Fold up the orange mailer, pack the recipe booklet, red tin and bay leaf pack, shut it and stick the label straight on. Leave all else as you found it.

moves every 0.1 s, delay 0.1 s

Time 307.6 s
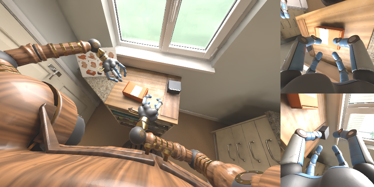C557 R520649328538537585575434495059t500461679i539500679m500539679r460500679e581671240 L456646383548585478416538462059t500540679i539500679m500461678r460500679e352561326

hold
hold
hold
hold
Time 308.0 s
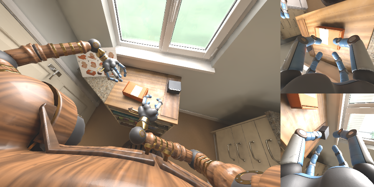C557 R520649328538537585575434495059t500461679i539500679m500539679r460500679e581671240 L456646383548585478416538461059t500540679i539500679m500461678r460500679e352561326

done
